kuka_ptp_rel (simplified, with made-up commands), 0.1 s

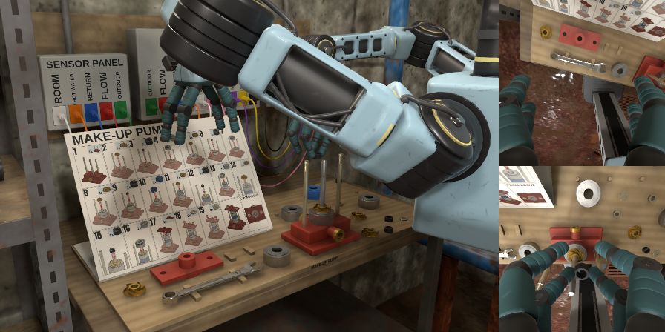R joints 118 32 -104 105 -67 86 -8, 430 -86 217, 1 0 -100, -24 -97 0, 29, tips 18 -22 131, 19 23 131, -19 15 134, -19 -16 135. L joints 136 48 -115 96 -60 98 -46, 454 233 307, 0 0 -100, 0 -100 0, 112, tips 19 66 131, 19 -66 131, -19 -66 131, -19 66 131. Torso joints 647. Base. Camera -110 757 464, 63 -73 -28, -76 -65 0

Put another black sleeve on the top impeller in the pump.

R: PTP_REL {A1 0.24, A2 -0.25, A3 0.54, A4 0.88, A5 0.47, A6 -0.06, A7 1.38}
R: GRIP(28.9)
L: PTP_REL {A1 -0.03, A2 -0.05, A3 0.00, A4 -0.05, A5 0.00, A6 -0.01, A7 -0.01}
